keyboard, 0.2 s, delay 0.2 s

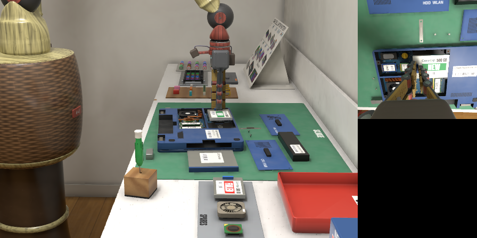R 125 430 1641, -1 100 0, 3 0 -100, 5. Base. Camera 511, 0 28 96, 100 1 0

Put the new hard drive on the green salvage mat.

> d20 r10 w31 x5
